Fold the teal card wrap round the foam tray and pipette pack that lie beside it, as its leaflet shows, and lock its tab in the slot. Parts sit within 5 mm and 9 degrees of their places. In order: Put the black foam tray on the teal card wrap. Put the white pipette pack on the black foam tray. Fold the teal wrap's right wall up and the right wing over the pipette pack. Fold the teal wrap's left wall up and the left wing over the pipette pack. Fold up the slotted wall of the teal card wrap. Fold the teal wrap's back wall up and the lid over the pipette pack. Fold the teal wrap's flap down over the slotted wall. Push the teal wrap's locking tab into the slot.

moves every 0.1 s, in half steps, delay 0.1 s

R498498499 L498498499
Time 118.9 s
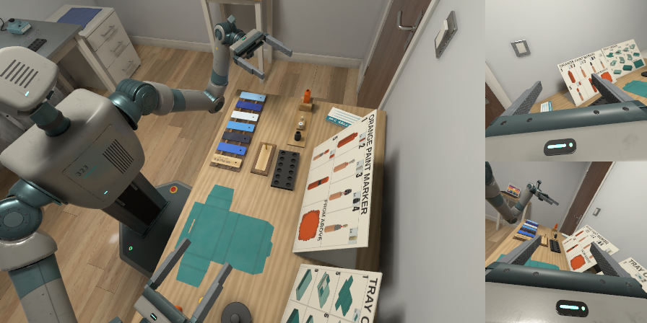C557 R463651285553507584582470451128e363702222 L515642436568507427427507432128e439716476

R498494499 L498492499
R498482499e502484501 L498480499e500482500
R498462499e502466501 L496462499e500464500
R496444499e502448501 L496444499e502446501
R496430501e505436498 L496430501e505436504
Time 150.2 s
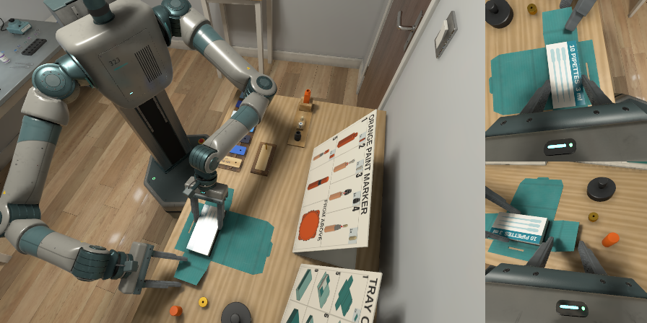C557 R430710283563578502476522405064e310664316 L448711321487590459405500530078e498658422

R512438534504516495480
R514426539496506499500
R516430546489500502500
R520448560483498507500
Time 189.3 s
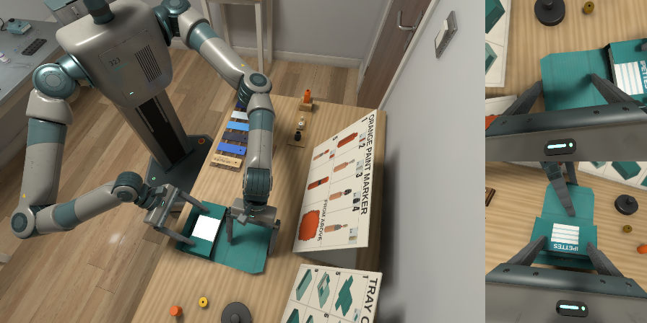C557 R442705317560578480469499405107e320672317 L483712302484590461404495529128e494648414

L487472506504500514500
L485462506504500512500
L480452508502500505500
L474446508502500501500
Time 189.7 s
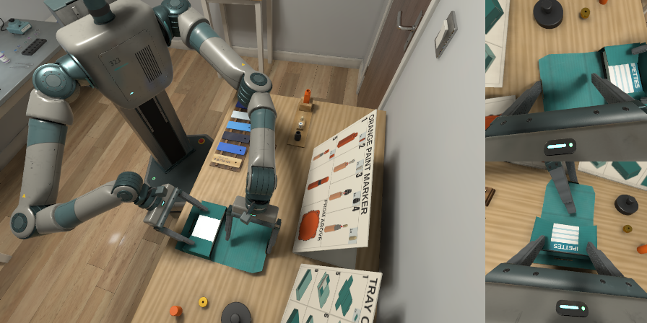C557 R442705317559578480470499405107e320672317 L482708302479590462405490529128e494646413

L466442512499500496500e511482504
L459440514498500493500
L447436518497502490500
L440438526497502490500
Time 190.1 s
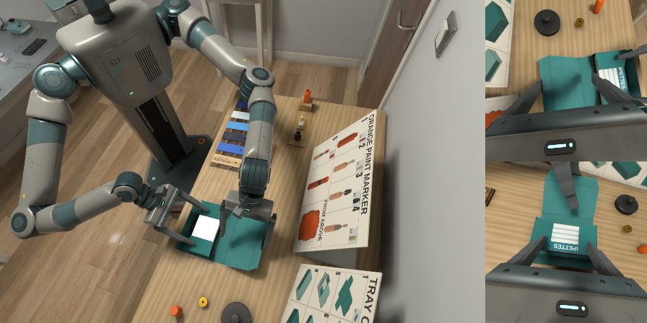C557 R442705317559578480470499405107e320672317 L479699303481590461404493529128e496643414

L443448556498508493500
L451462589499512496500
L462480603501514498500
L466494600502514501500
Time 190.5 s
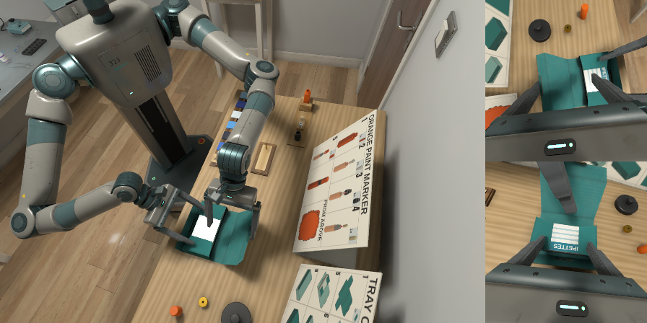C557 R442705317560578480470499405107e320672317 L470690310485590460405499531128e501639419

L467504590504512501500
L465510583506512502500
L457524589506512500500
L446542596506514500500
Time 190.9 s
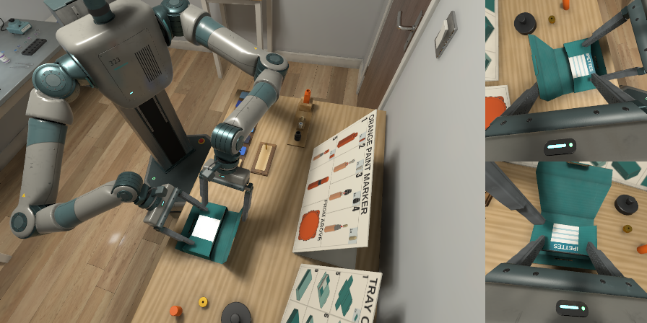C557 R442705317560578480469499405107e320672317 L464690327483591462408499539128e510642430

L443562586504512499500
L446572564
L459570539506504500500
L474562521511502498500
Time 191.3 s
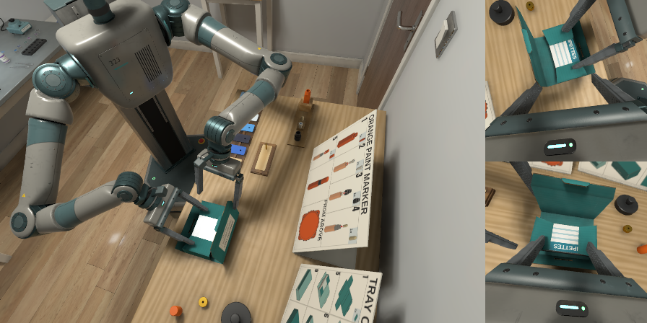C557 R442705317560578480469499405107e320672317 L456699339482592464410499544128e512649435

L503554503522502491500
L530552491532502486500
L549556487541500480500
L549556487543500481500
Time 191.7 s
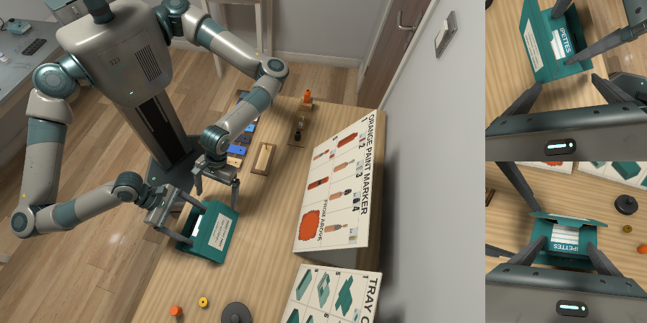C557 R442705317560578480469499405107e320672317 L455707340485595473410498544128e509649431

L532544492532500486500
L516528497
L504514501
hold
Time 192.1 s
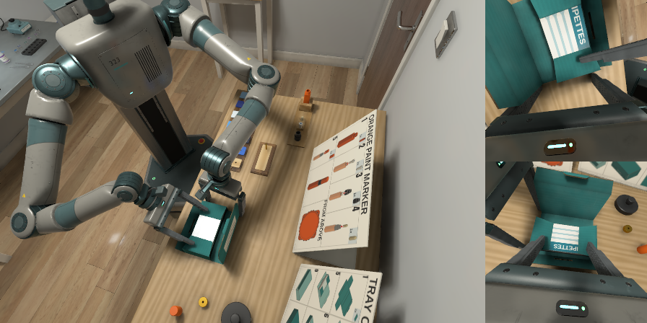C557 R442705317560578480469499405107e320672317 L461715338494600492410498544128e501646420

hold
L494506504
L489504507
L487500506499500502500
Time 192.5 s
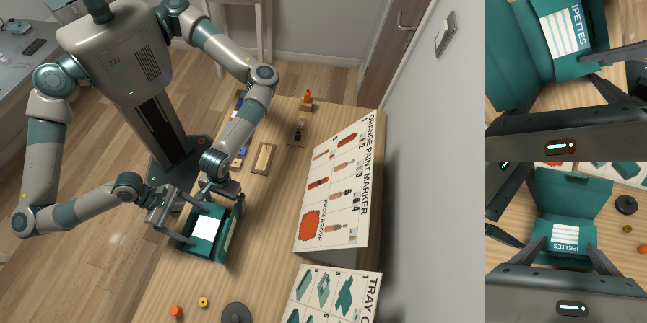C557 R442705317560578480469499405107e320672317 L461715338495600492410499544128e501646420

L487494506499500504500
L487486506496500507500
L485478507491502508500
L480476508489502509500
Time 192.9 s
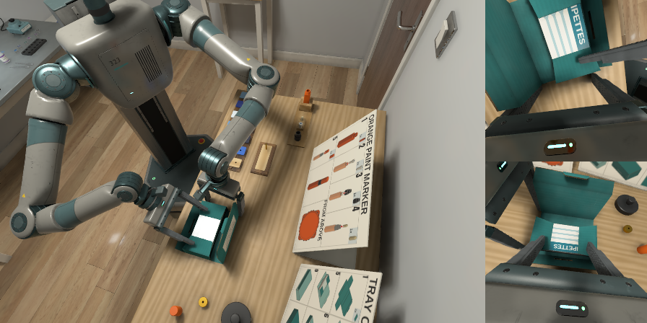C557 R442705317559578481470499405107e320672317 L461714339495599491410499543128e502646421

L476478509486502510500
L471482509483500513500
L467488510480502514500
L462496512478502516500
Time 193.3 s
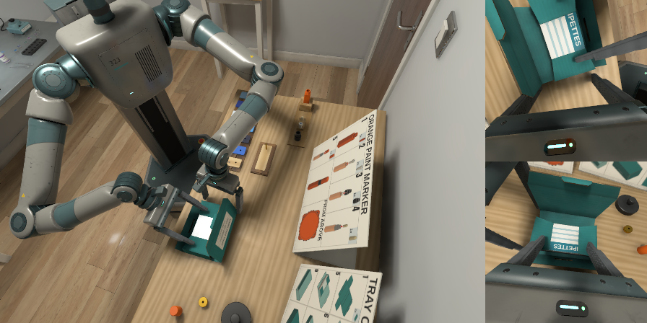C557 R441705317559578481470499404107e320672317 L459711339492598483410500543128e505646425

L458502513477502518500
L456512512476500519500
L456520512478496522500
L463524510485498518500
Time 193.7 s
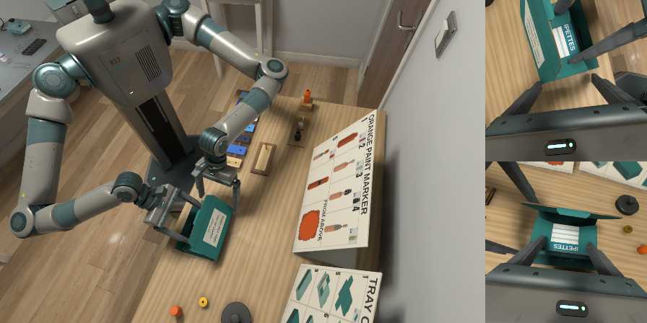C557 R441705318559578481471499404107e320672317 L456708340488594468409503542128e510650432

hold
L493502502497500508500
hold
hold
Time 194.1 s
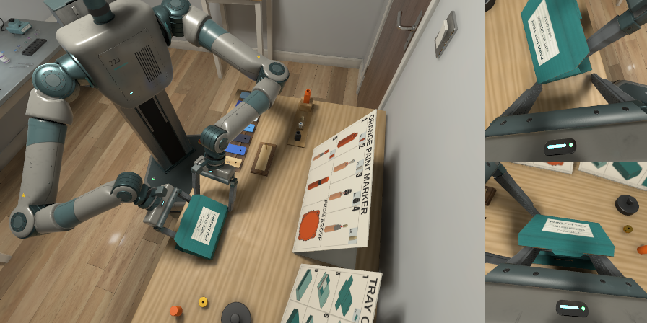C557 R441705318560578481470499405107e320672317 L451712341482591462409499541128e510656437

hold
L494504500500492500500
L489510496500484500500
L487512495501478498500
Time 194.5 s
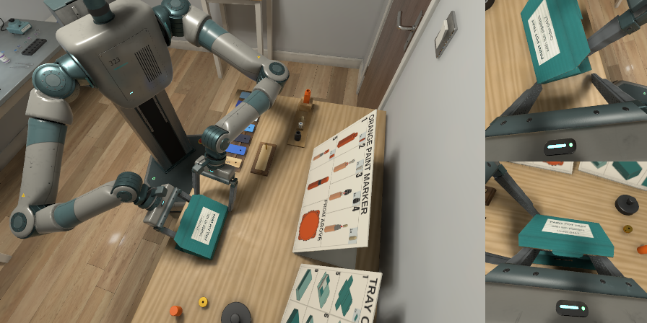C557 R441705318560578481470499405107e320672317 L451712341481590462408498540128e510657437

L492510493499480497494
L499504491499486497500
L505502491500492500487
L512500489
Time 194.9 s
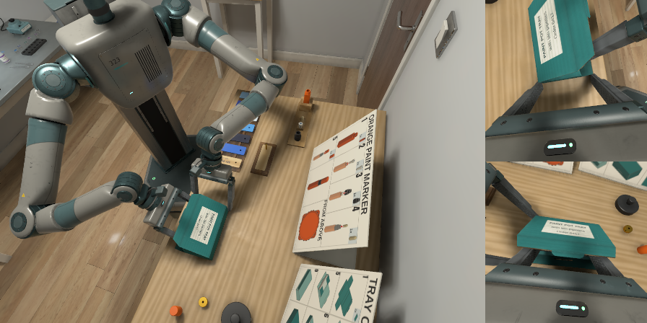C557 R441705318559578481470499405107e320672317 L450713340487590459405500531123e509658436

L510500489500496500490
L509500492500498500490
L503498497499500502493
L503498499
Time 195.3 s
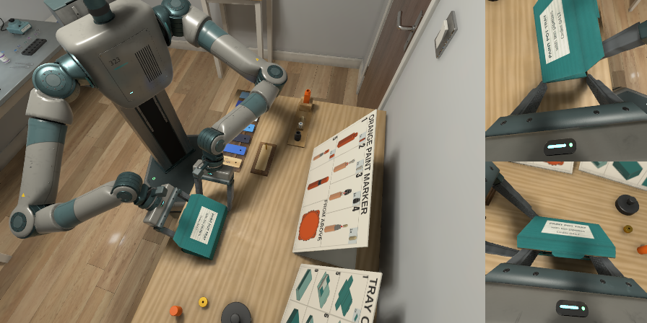C557 R441705318559578481470499404107e320672317 L452713339488591460404500528102e509658435

hold
hold
R500504500
R495488502
R469462511
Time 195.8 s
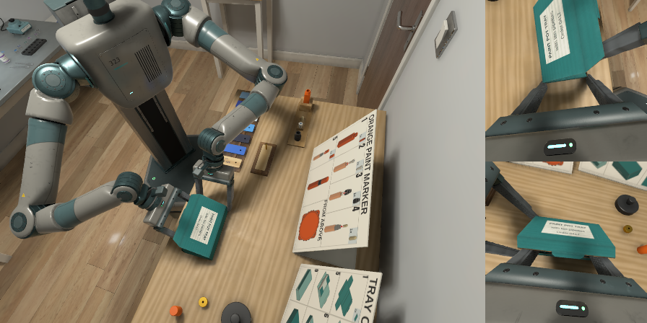C557 R441705317559578481470499405107e320672317 L452713339488591460404500529101e509658435

R440434522502502501487
R428424524
R435432522500496500487
R450444521497482503500
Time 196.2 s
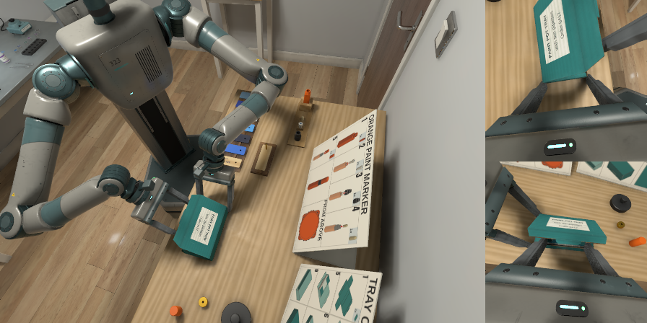C557 R433697320559579481469500405081e315667315 L452713338487591460404499529101e509658435

R459448520496468507487
R464450519493456508500
R466448518493450508492
R471446517493448508500
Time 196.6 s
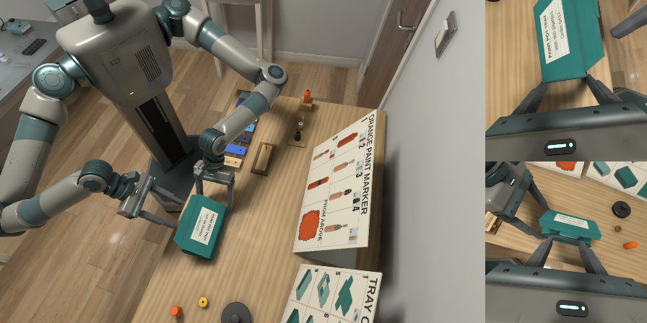C557 R427689323559580488485497401059e308659314 L453713338487591460404499529101e509658436

R475442517496448507500
R485440514496448507500
R492440510495448509500
R506442506493448508500
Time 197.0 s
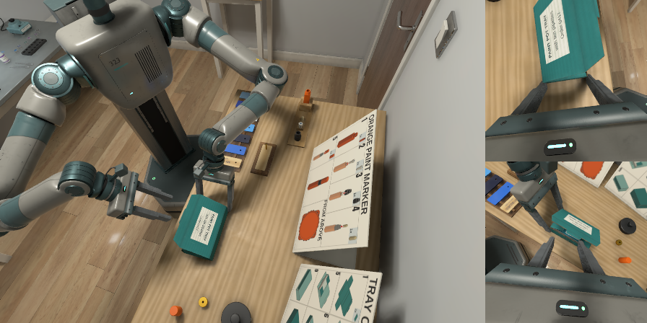C557 R423679325556583504517493402060e305650312 L453713338487591460404499529101e509658436

R518446502493448508500
R532454498493448508500
R542464495493448508500
R546474495493448508500
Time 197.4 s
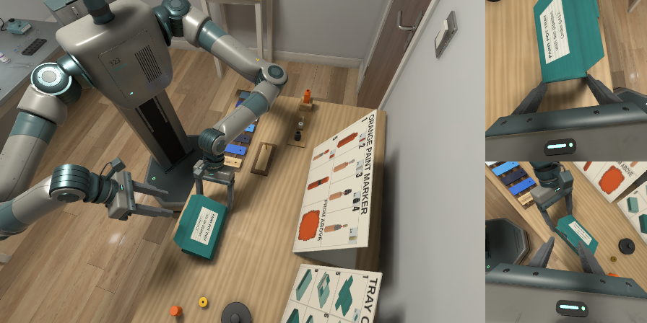C557 R426672324550585515542491409060e312647309 L453713338487591460404499529101e509658436

R551482492493448508500
R552488490493450508500
R554494491491450508500
R552500490491450508500
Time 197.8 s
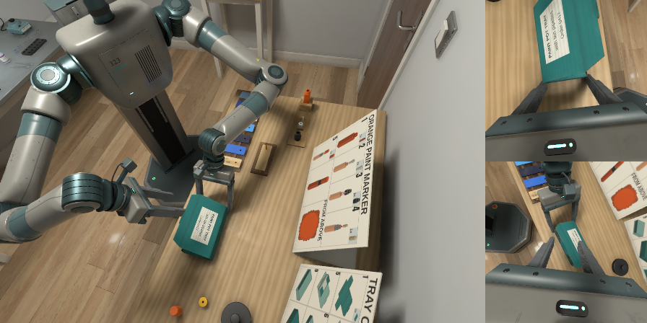C557 R434669323541588525566491425060e328646306 L453713338487591460404499529101e509658436

R553502488491448508500
R553506488491448508500
R553508488493448508500
R550510490493450508500
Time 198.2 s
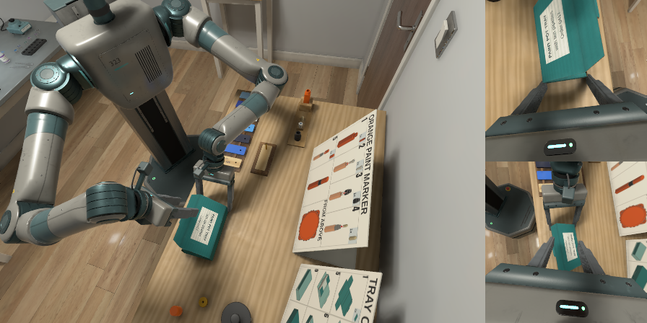C557 R443670320527591532587492451060e348644305 L453713338487591460404499529101e509658436

R546510488494454506500e588470507
R534508493494466504500e560464504
R520504496e532468500
R509500499496492501500
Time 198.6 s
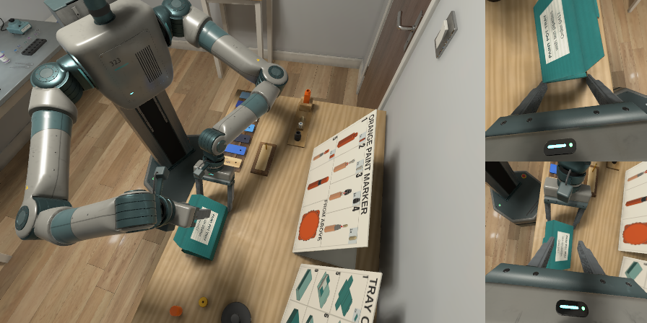C557 R449672318517592535595494469060e358641306 L453713338487591460404499529101e509658435

hold
hold
hold
R499498504
hold
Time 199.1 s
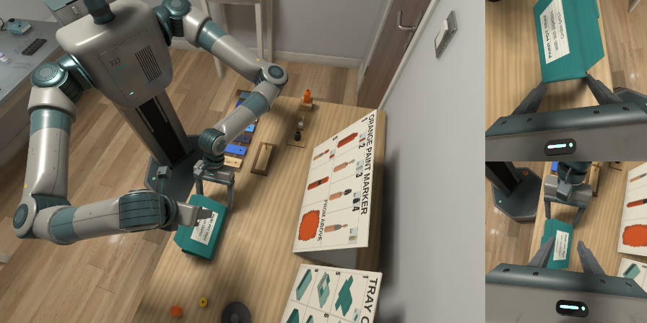C557 R450672318517593534596493471060e359638306 L453713338487591460404499529101e509658436

R506518502500500500540
R518550498501498498540
R511582499501498498540
R485600506500498500524
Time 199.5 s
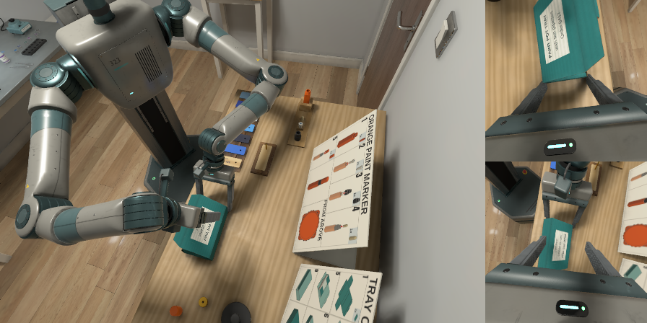C557 R451678318517592534596493472111e360641306 L453713338487591460404499529101e509658436

R462610512500498500517
R455614514
R466610512
R482596509
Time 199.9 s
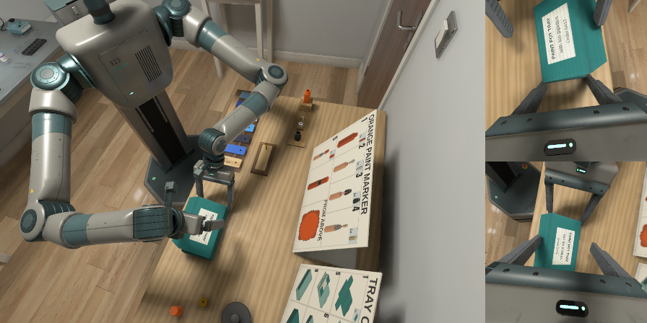C557 R446694319517592535596493473128e354648307 L453713338487591460404500529101e509658436

R496576505501500503500
R504556501501502509500
R504538501502502511490 L501498503500500500500
R497526503
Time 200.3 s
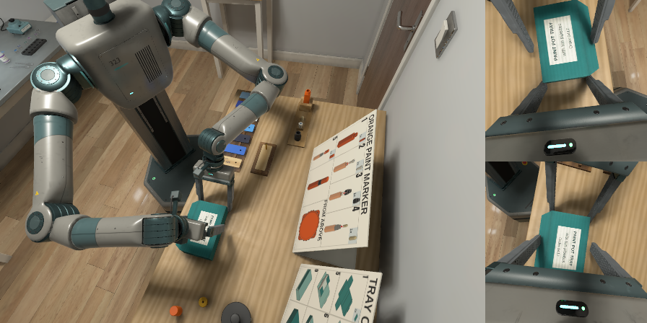C557 R445706319514592536596496473127e352655309 L453713338488591459404500529101e509658435

R496518505501500504496
R497512503 L497498503
R497512503
hold
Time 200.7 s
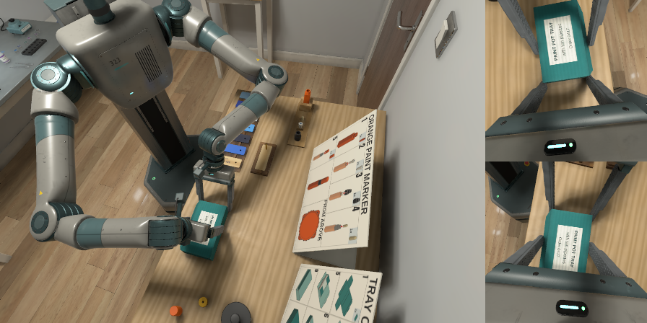C557 R445708319512592536596498472114e354656309 L453713338488591459404500528101e509658435

hold
hold
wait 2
R497498501
hold
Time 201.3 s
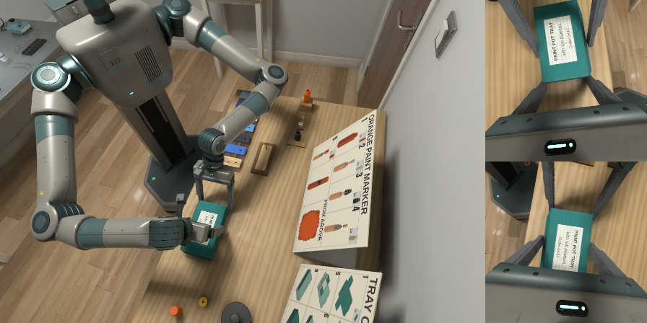C557 R445709320511593536596499473114e354656309 L453713338488591459404500528101e509658435

hold
R499496502500500500494
R501496503
R503498503
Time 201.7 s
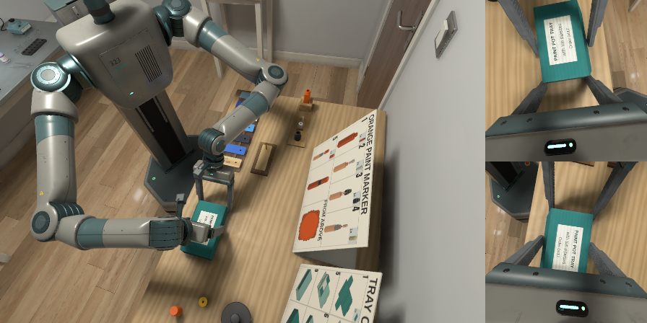C557 R445709319511593536596499472109e354656309 L452713338487591460404500529101e509658435

R504498501
hold
hold
hold
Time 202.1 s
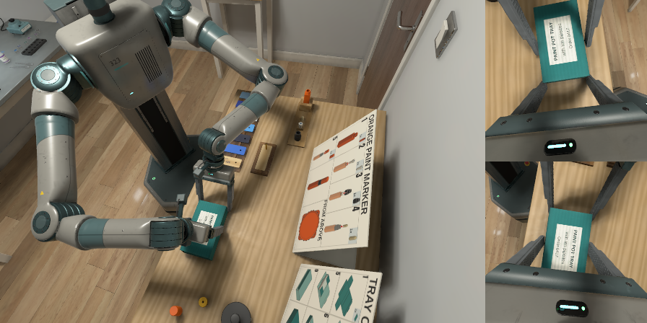C557 R446709319511592536596499473109e354656309 L453713338488591460404500529101e509658435

hold
hold
R501496503498500499497
R501496503498500499496
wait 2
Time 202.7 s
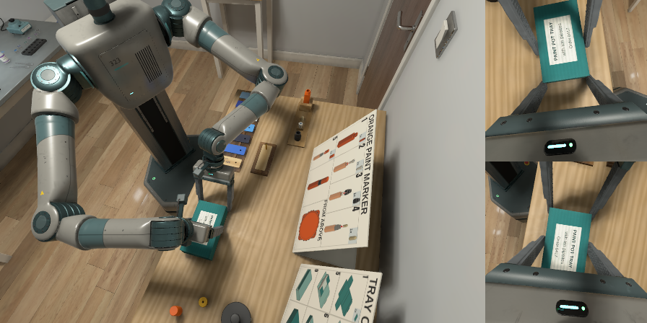C557 R446709319512593536596499472106e355656309 L452713338487591459404500529101e509658436

hold
R499500502
hold
R501502503
R501502503500500500497
R501504503
R501504503500500500497
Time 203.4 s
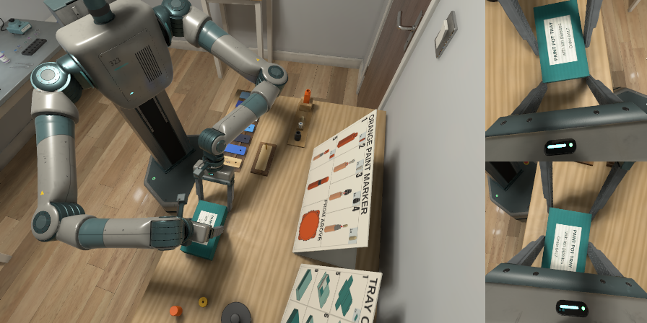C557 R446709319512593536596498472104e355656309 L452713338487591460404500529101e509658435

hold
hold
R501504503500500500500
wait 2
R499500502500500500514 L501498503500500500518
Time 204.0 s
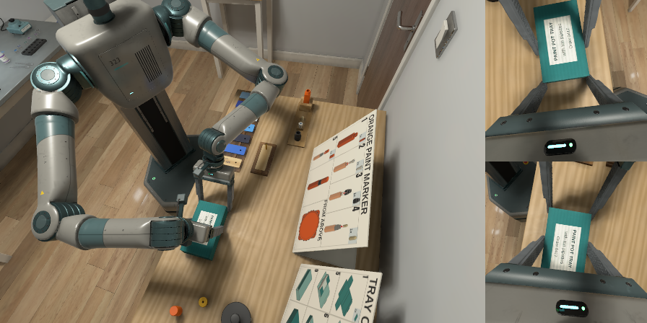C557 R446709319512593536596498472103e354656309 L452713338488591460404500529101e509658435

R499496502 L501496503
R497474497 L503476510
R493446489 L506452521
R489416471 L510418537
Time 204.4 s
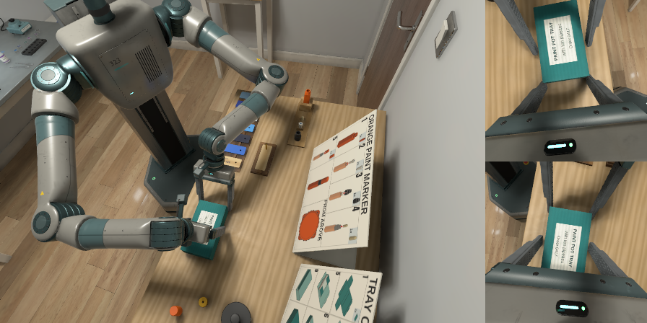C557 R446708319512592536596498473117e354656309 L453712339488591460404500529101e509657436

R482396454 L514398558
R477388431 L522390579
R474392415 L527394594
R474412415 L528416596
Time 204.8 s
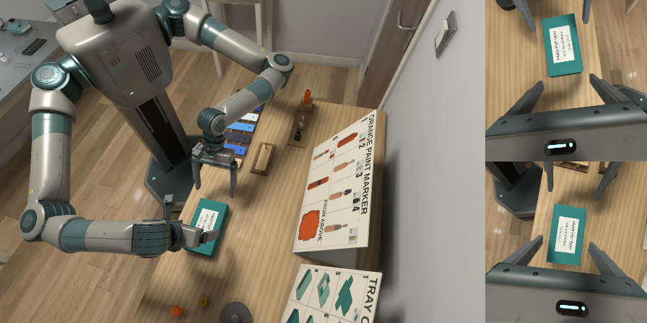C557 R443693311513593536596498472117e354648307 L455697347488590459404500529119e514650440

R475436424500500500500 L523438586
R482462447 L517464563
R489480469 L509480537
hold
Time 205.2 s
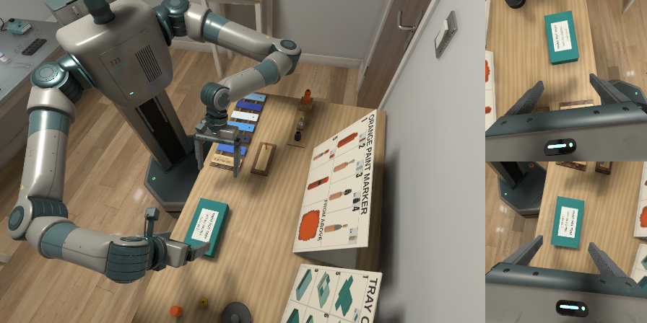C557 R440683299513592536596498472117e354640305 L459687360488590459404500529119e521644450

hold
hold
R499498502
hold
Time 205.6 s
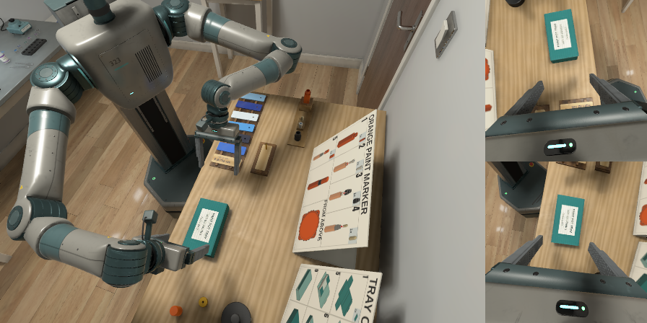C557 R440682298513592536596498472117e354640305 L459687361488591460404500529119e522643451

hold
hold
hold
L499498504
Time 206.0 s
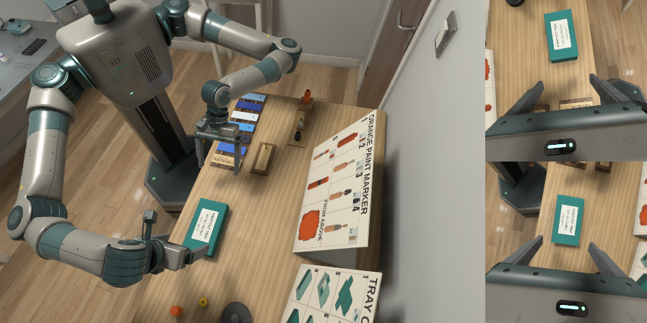C557 R440682298513592536596498472117e354640305 L459687361488591460404500529119e522643451

hold
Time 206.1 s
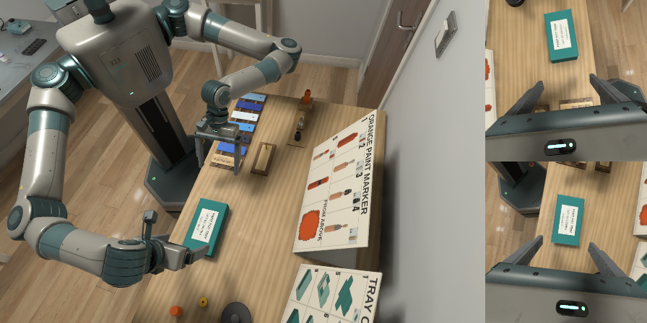C557 R440682298513592536596498472117e354640305 L459687361488591460404500529119e522643451

hold
hold
hold
hold
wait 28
done
